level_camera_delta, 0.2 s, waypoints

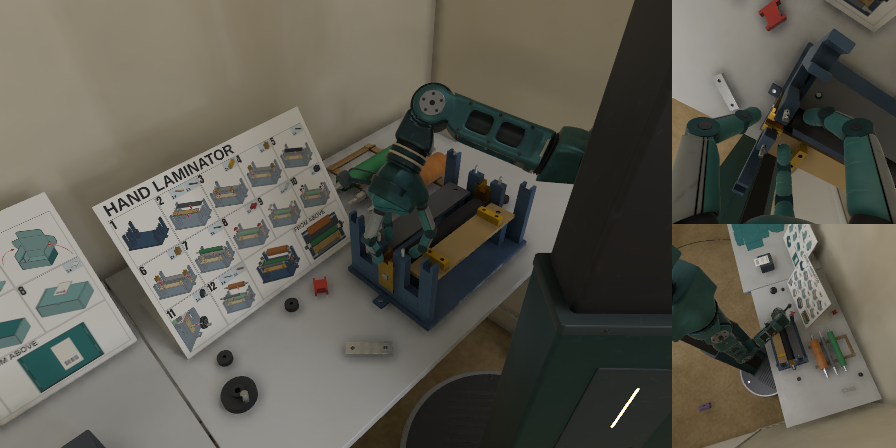R 62 572 585, -4 99 -11, 76 10 65, 55, tips 0 -39 153, 30 17 152, -29 17 153. Base. Camera 695, -5 66 75, 100 7 0

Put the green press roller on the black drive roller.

R501466514499506501515t500497500i507504500m492504499 B500500500
